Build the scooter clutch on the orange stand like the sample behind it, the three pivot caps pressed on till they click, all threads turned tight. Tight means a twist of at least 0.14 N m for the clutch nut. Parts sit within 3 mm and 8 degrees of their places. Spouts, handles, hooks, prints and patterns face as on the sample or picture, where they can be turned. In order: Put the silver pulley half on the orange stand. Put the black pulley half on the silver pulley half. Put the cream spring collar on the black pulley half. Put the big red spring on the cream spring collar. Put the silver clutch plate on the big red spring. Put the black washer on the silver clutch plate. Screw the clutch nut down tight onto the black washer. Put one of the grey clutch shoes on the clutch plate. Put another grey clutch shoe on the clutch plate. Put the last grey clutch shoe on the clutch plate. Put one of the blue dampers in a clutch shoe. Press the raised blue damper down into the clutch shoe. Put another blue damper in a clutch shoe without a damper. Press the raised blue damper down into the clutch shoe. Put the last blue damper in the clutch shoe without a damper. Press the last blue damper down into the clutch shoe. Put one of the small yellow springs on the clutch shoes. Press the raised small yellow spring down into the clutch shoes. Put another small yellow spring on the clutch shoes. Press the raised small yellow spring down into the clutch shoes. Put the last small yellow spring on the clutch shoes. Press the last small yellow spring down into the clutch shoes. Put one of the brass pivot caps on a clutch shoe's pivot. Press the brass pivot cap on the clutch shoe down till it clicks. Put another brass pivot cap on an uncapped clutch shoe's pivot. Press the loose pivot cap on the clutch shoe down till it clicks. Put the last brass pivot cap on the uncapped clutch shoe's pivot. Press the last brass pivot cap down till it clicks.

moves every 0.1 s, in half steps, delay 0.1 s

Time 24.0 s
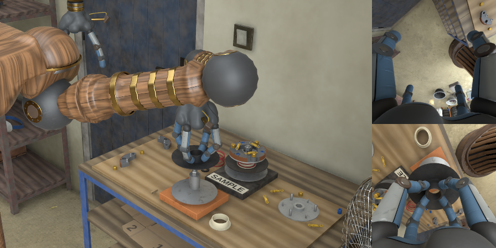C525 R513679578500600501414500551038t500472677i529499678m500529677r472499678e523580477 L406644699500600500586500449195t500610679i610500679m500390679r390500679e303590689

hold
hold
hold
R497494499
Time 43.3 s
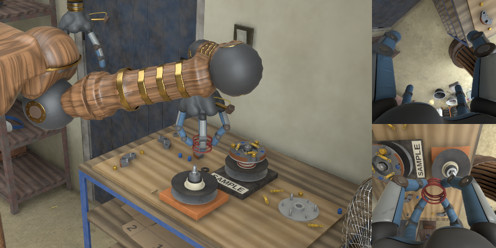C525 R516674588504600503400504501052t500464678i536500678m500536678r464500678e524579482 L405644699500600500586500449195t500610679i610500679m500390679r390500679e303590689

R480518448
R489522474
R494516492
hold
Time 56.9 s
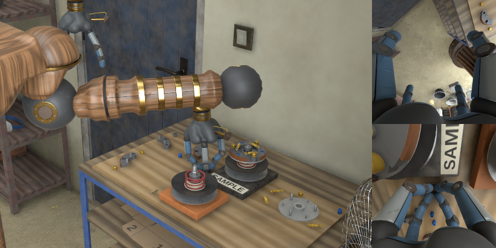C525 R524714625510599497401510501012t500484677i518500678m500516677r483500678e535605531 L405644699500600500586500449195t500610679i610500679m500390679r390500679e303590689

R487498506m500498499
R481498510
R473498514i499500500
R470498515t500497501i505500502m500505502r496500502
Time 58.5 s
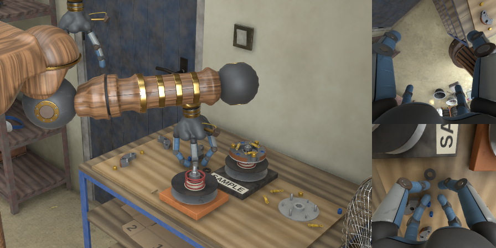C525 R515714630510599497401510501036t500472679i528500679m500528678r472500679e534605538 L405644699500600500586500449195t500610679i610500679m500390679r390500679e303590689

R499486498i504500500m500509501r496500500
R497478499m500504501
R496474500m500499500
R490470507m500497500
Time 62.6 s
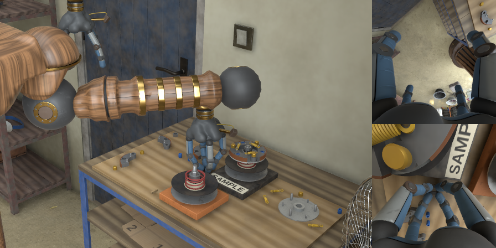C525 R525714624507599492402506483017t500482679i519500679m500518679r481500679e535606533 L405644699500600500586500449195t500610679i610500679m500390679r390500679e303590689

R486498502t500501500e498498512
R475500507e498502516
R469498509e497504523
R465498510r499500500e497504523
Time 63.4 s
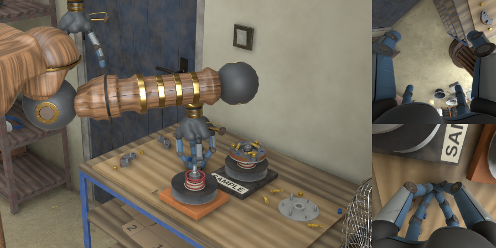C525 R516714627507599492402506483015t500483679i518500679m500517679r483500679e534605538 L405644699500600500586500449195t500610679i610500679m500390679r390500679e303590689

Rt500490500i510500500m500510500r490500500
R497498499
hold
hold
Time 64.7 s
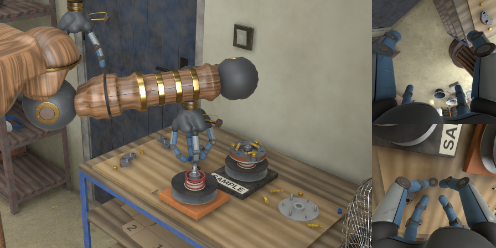C525 R512707630507599492402506483044t500469679i531500679m500532679r468500679e533602540 L405644699500600500586500449195t500610679i610500679m500390679r390500679e303590689

hold
R499498498
R499496498
R499484498505500502500
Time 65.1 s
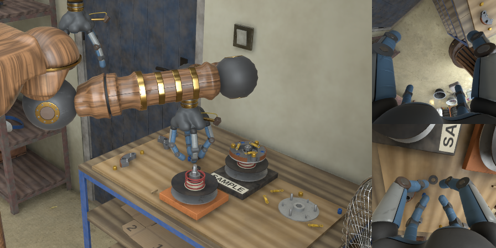C525 R512706630507599492402506483044t500469679i531500679m500532679r469500679e533602540 L406644699500600500586500449195t500610679i610500679m500390679r390500679e303590689

R499470498509500507500e503490477
R498464496511500511500
R500466496508500509500
R499480498505500507500
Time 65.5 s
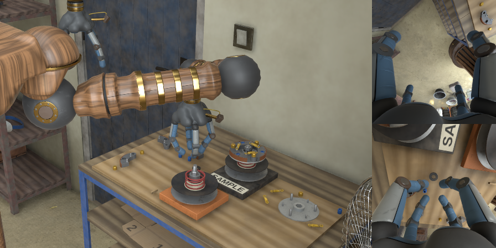C525 R512700630501600499401501484044t500469679i531500679m500532679r469500679e534600533 L405644699500600500586500449195t500610679i610500679m500390679r390500679e303590689

R498492501
R498498501
hold
Rt500499500i501500500r499500500
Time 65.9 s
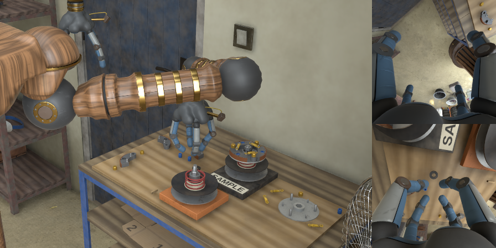C525 R512699630500600500401500483044t500469679i531500679m500532679r469500679e534600532 L406644699500600500586500449195t500610679i610500679m500390679r390500679e303590689

Rt500489504i517500505m500511504r483500505
Rt500465507i556500506m500536507r454500508
Rt500444504i585500495m500562503r414500495
Rt500442498i585500482m500565496r413500482
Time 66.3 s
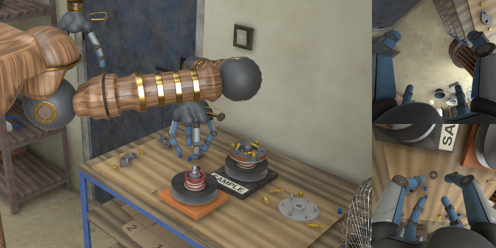C525 R512699630500600500401500484108t500436686i579500687m500563686r425500687e534600532 L405644699500600500586500449195t500610679i610500679m500390679r390500679e303590689

Rt500456493i564500473m500547493r431500472
Rt500476494
Rt500489496
Ri508500494r492500494
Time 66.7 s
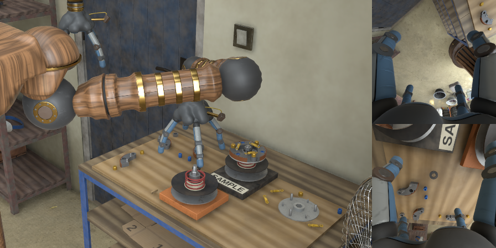C525 R512699630500600500401500484195t500392680i641500662m500609680r360500662e534600532 L405644699500600500586500449195t500610679i610500679m500390679r390500679e303590689

hold
R499490498
R499478498t500503501m500499500
R502464495500502500500t500509501m500493500
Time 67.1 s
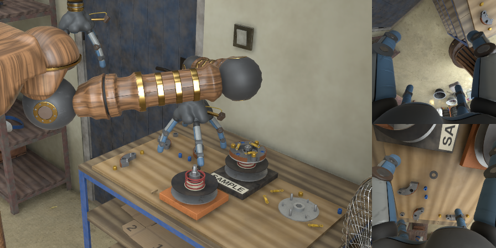C525 R512697630500600500401500484195t500391679i646500658m500610679r354500657e534599531 L406644699500600500586500449195t500610679i610500679m500390679r390500679e303590689

R507452491500504500500t500513500m500488500
R516444482500506500500m500489499e497468482
R528440475500510500500t500507499m500490499e496466476
R542446467500514500500t500505500m500489500e498474464
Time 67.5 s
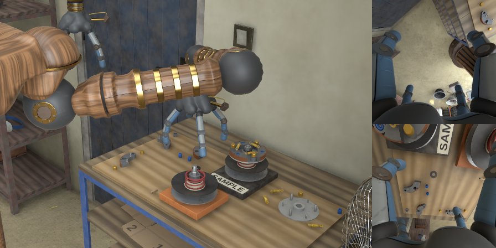C525 R516685627500600500401500489172t500404679i646500658m500596679r354500657e534592526 L405644699500600500586500449195t500610679i610500679m500390679r390500679e303590689

R553454460500518500500t500505500m500488500e497478458
R558466453500520500500t500506500m500488500e496482456
R560474452500522500500t500507500m500488500e497490458
R562482452500522500500t500508500m500488500e497496458
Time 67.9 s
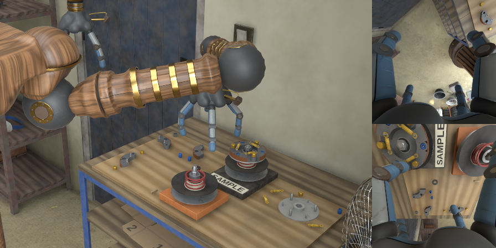C525 R529678617500600500400500504151t500412679i646500658m500582679r354500657e533587514 L406644699500600500586500449195t500610679i610500679m500390679r390500679e303590689

R561490450500522500500t500508500m500488500e496496460
R561496450500522500500t500508500m500488500
R563500449499520498500t500508500m500488500
R563504449499520498500t500508500m500488500e497508468
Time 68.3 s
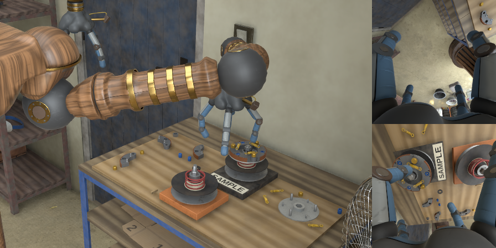C525 R543677606500600501402500520126t500422679i646500658m500568679r354500657e532587503 L406644699500600500586500449195t500610679i610500679m500390679r390500679e303590689

R564506451499522498500t500508500m500488500e496504471
R562510452500522500500t500509500m500488500e498510475
R561514450500522500500t500511500m500488500e499514477
R559518451499522498500t500512500m500488499e498514481
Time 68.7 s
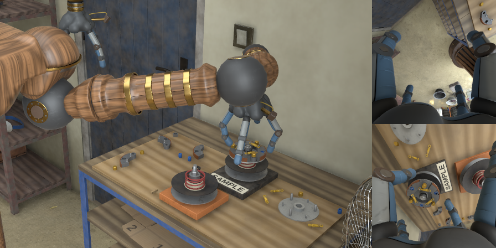C525 R558679595500600501407499536101t500433679i646500658m500553679r354500657e531589495 L406644699500600500586500449195t500610679i610500679m500390679r390500679e303590689

R560520452499522498500t500512500m500488494e500516485
R558522453499520498500t500512500m500488490e501520487
R558526453499520498500t500512500m500489487e502522488
R556530454499520498500t500512497m500490490e502526488
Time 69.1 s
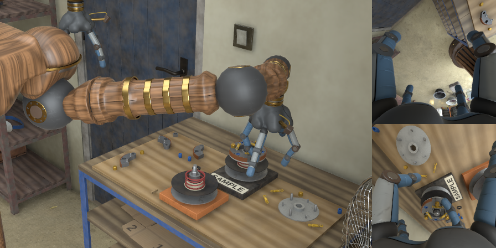C525 R572685585500600500414500551070t500448679i646500658m500538669r354500657e530593490 L406644699500600500586500449195t500610679i610500679m500390679r390500679e303590689

R556530454499520498500t500512492m500496494e502522495
R555536455500518500500t500511489m500496497e503528497
R552540458499518498500t500511488e504532498
R547546462501518497500t500510495i499500501m500494497r501500501e505534502
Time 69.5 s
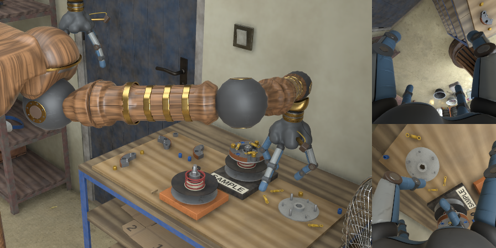C525 R585694575500600500423500563049t500463668i646500658m500532663r354500657e531599488 L406644699500600500586500449195t500610679i610500679m500390679r390500679e303590689

R542550465501516497500t500497503i500500499m500499500r500501500
R532548473499512498500t500498500r500501500
R521546482499508498500t500501496i501500499m500502501r500500499
R511538489t500505494m500499499
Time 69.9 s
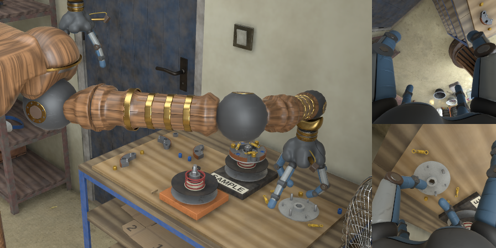C525 R593705569500600500429500570046t500465666i645500657m500530663r355500658e531607488 L406644699500600500586500449195t500610679i610500679m500390679r390500679e303590689

R502528495t500508495i498500502m500489494r502500501
R499514498t500502499i500500501m500501500r497500497e502506510
R497504499t500502498i497500502m500496498r497500497
Rt500498501i501500499m500506503r497500497
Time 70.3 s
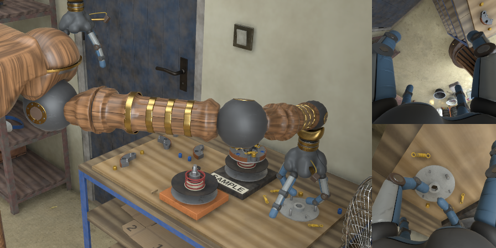C525 R594710568500600500429500571036t500470662i645500658m500526660r360500663e532609489 L406644699500600500586500449195t500610679i610500679m500390679r390500679e303590688

Rm500504502
Rr497500498
R497504499
R497512499500502500500r495500496
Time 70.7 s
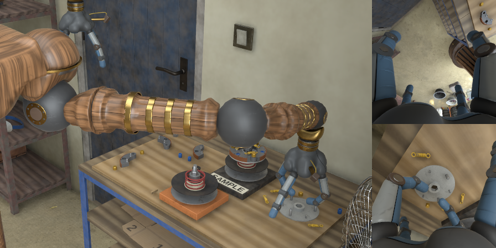C525 R593710568500600500429500571042t500469663i646500657m500531662r360500663e532609489 L406644699500600500586500449195t500610679i610500679m500390679r390500679e303590688

R496522500r494500495
R496532500
R497530499
R498520501
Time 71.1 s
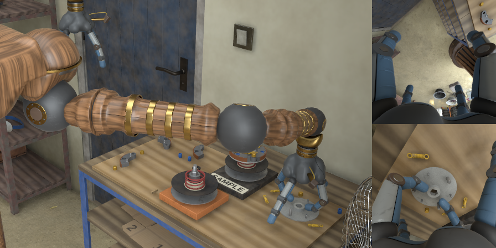C525 R593717568500600500430500571042t500469663i646500657m500531662r356500659e532613489 L406644699500600500586500449195t500610679i610500679m500390679r390500679e303590688

R498508501
R496502500
hold
Rt500501500m500499500
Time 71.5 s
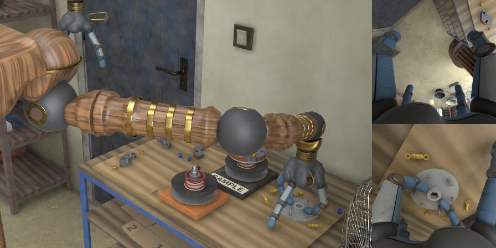C525 R593718569500600500430500571042t500469663i646500657m500531662r356500659e532614490 L406644699500600500586500449195t500610679i610500679m500390679r390500679e303590688

Rt500507500m500494500
Rt500508500m500492500
Rt500505497i497500503m500492496r501500500
Rt500510492i495500505m500484488r503500503
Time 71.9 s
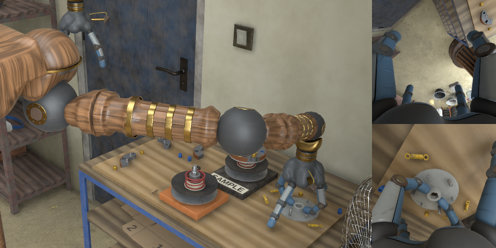C525 R593718568500600500430500571031t500475663i645500658m500525663r356500659e532614490 L406644699500600500586500449195t500610679i610500679m500390679r390500679e303590688

Rt500516487i492500506m500476480r507500505
Ri492500506m500477482r507500506
Rt500516489i492500506m500476483r508500506
Ri492500505r508500506
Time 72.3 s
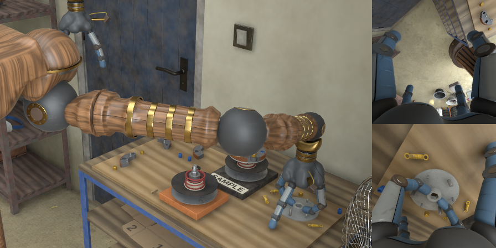C525 R593719569500600500430500571028t500476661i637500664m500524660r364500666e532614490 L406644699500600500586500449195t500610679i610500679m500390679r390500679e303590688

Rt500516489i492500505r508500505
Ri492500505m499475482r506500504
Ri492500505m499475481r505500503
Ri492500505r505500503
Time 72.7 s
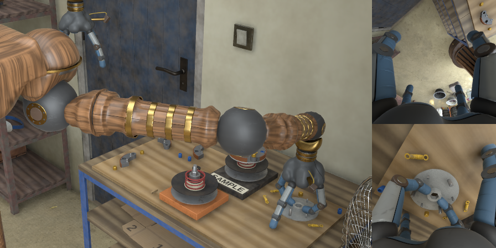C525 R593718568500600500430500571028t500477661i632500668m500524661r372500672e532614490 L406644699500600500586500449195t500610679i610500679m500390679r390500679e303590688

R498496501
R498494501502500499500i492500505
hold
R498496501i492500505r502500501
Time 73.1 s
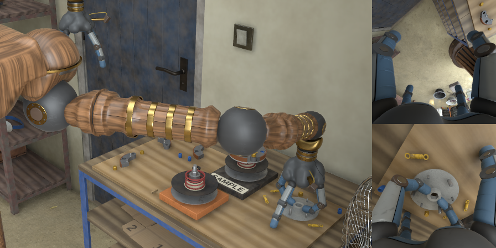C525 R593718569499600500430500571028t500477661i629500670m500524661r376500674e532614490 L406644699500600500586500449195t500610679i610500679m500390679r390500679e303590688

hold
Ri492500505
R497494499
R497484499e501490502
R497468499i491500505r502500501e501480502
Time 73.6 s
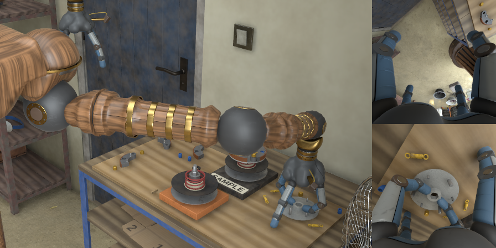C525 R593717569499600499430500571028t500477661i627500672m500524661r378500675e532614490 L406644699500600500586500449195t500610679i610500679m500390679r390500679e303590688

R494444501502498499500e499472498
R485422500502496499500e496460491
R468406503502490499500i497500501e493450483
R450408504500482500500e490448482
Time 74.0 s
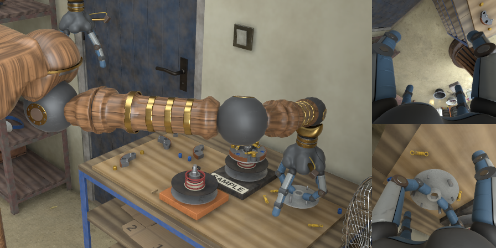C525 R590702569500600501427500568028t500477661i619500676m500524661r379500675e531604486 L406644699500600500586500449195t500610679i610500679m500390679r390500679e303590688

R431418508500476500500e488450481
R419430509500472500500i498500501r501500500e486456478
R411440510500468500500e485458480
R404450510499464503500e486466482
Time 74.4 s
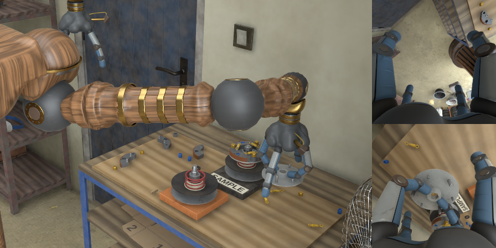C525 R573687571501600501414501552028t500477661i616500677m500524661r381500676e527592480 L406644699500600500586500449195t500610679i610500679m500390679r390500679e303590688

R398458511499464503500r503500501e488476483
R396464512501464502500e489478485
R396474512501462502500e492482491
R396480512499462503500e495486498
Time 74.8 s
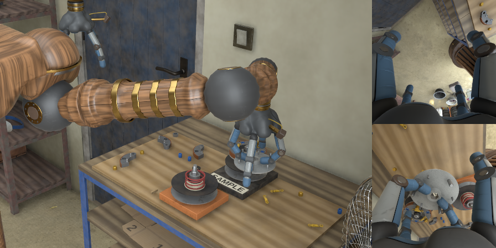C525 R551680574501600501403501526028t500477661i615500677m500524661r383500677e523586475 L406644699500600500586500449195t500610679i610500679m500390679r390500679e303590688

R396486512499464503500e497486503
R396490512501464502500e500494504
R396498512501462502500e505500511
R401504512501464502500e508504518
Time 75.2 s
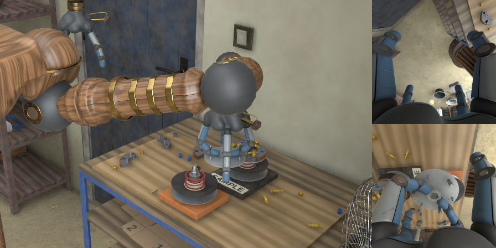C525 R529678577501600500400501498028t500477661i615500677m500524661r383500677e522583475 L406644699500600500586500449195t500610679i610500679m500390679r390500679e303590688

R411512512501468502500e510506524
R427520507499476503500
R452524505499484503500
R475520502501492502500
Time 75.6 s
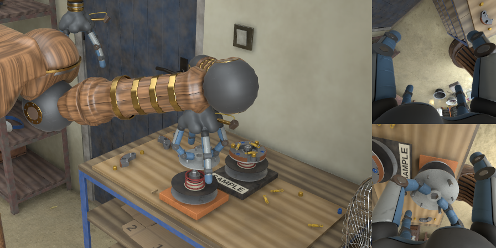C525 R514683579500600500402500479028t500477661i615500677m500524661r383500677e524585478 L406644699500600500586500449195t500610679i610500679m500390679r390500679e303590688

R489510500
hold
R497496499500500500500
hold
hold
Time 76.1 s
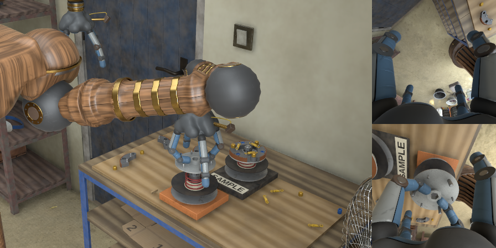C525 R513684579500600500403500477028t500477661i615500677m500524661r383500677e525586478 L406644699500600500586500449195t500610679i610500679m500390679r390500679e303590688

hold
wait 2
R497502497
R497508497499498498500
R497518499
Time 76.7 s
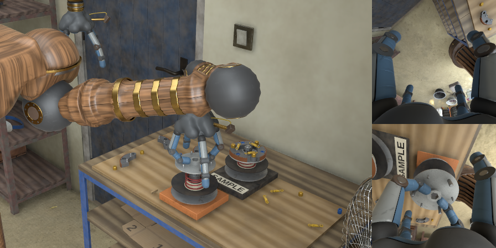C525 R513686578500600500403500477028t500477661i615500677m500524661r383500677e525587478 L406644699500600500586500449195t500610679i610500679m500390679r390500679e303590688

R496524500
R497528499
R497526499e508518514
R497520499e507510510
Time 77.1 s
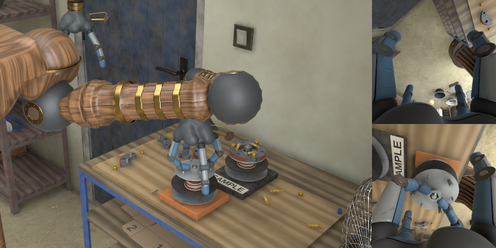C525 R513692578500600500403500476028t500477661i615500677m500524661r383500677e526591480 L406644699500600500586500449195t500610679i610500679m500390679r390500679e303590688

R497512497
R497502499
hold
hold
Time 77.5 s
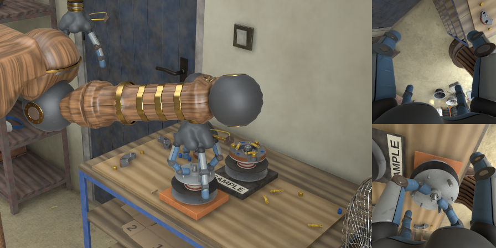C525 R513694578500600500403500477028t500477661i615500677m500524661r383500677e527592480 L406644699500600500586500449195t500610679i610500679m500390679r390500679e303590688

R497498499t500514491m500478484r501500500
Rt500506496m500490494
Rt500499500m500500501r499500500
Rm500501500r499500500
Rt500498500m500502500
hold
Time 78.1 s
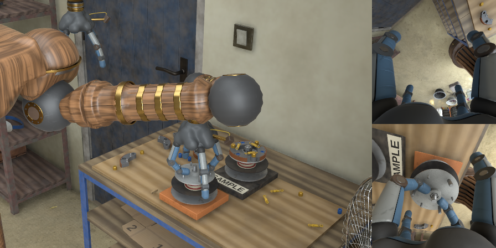C525 R513694578500600500403500477033t500474662i615500677m500526662r383500677e527592480 L406644699500600500586500449195t500610679i610500679m500390679r390500679e303590688

Rt500500499
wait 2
R496484502500502500500
R497468508500504500500
R499452524500512500500i502500499r498500499
R500446541500522500500t500499501i516500491r485500492e507470543
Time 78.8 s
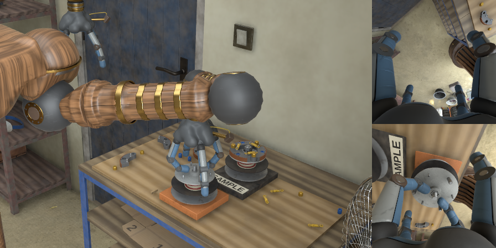C525 R513690580500600500402500479033t500474661i615500677m500526662r383500677e527589481 L406644699500600500586500449195t500610679i610500679m500390679r390500679e303590688

R501450558500530500500i523500487m500501501r483500490e513470560
R502460566500534500500i523500485r480500487e515480570
R501472569500536500500t500499501i515500489r485500489e515488576
R501482569500536500500r488500491e514494574
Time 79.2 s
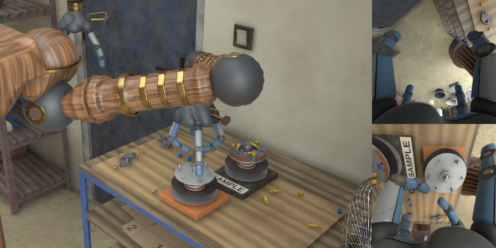C525 R514680593500600500400500503034t500473662i639500664m500527663r364500666e529584495 L406644699500600500586500449195t500610679i610500679m500390679r390500679e303591688

R503492568502536499500i507500494r493500494e514500572
R502502566502536499500e513508575
R500512567500536500500i505500496e512512578
R501524569500536500500i504500496r499500499e510518580
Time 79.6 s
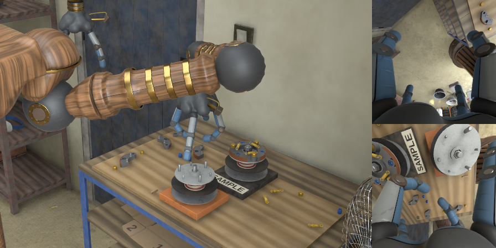C525 R515680608500600499405500531035t500473663i643500661m500527663r355500658e532584511 L406644699500600500586500449195t500610679i610500679m500390679r390500679e303590688

R503542568502536499500r499500499e510530579
R503562562501534497500e510542574
R502580549501526497500e509552566
R501590537502520499500e508560553
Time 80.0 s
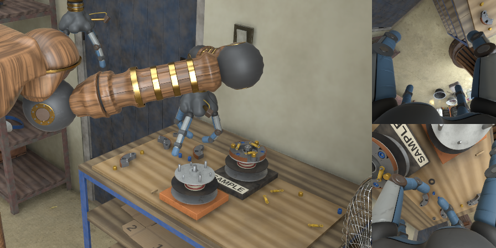C525 R516691623500600499417500555035t500473663i646500658m500527663r354500658e534592527 L406644699500600500586500449195t500610679i610500679m500390679r390500679e303590688

R500588520504512498500e506556534
R499576507
R497554499
R497534497
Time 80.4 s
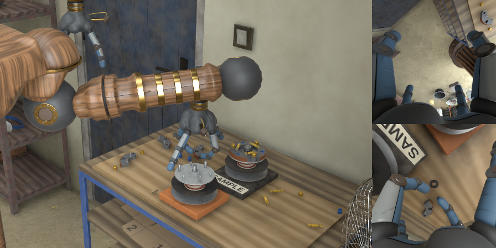C525 R516710627500600500421500562035t500473663i646500657m500527663r354500657e535603531 L406644699500600500586500449195t500610679i610500679m500390679r390500679e303590688

R497516499
R497504499500500500500
hold
hold
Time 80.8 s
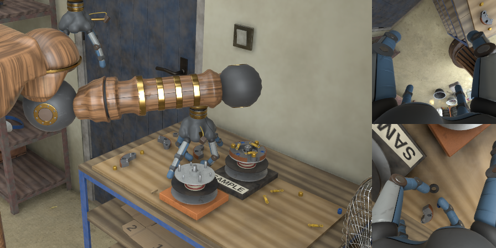C525 R516713627500600500421500561035t500473663i646500657m500527663r354500657e535604532 L405644699500600500586500449195t500610679i610500679m500390679r390500679e303590688

R499504498
R499510498
R499518498
R499522498e499514513
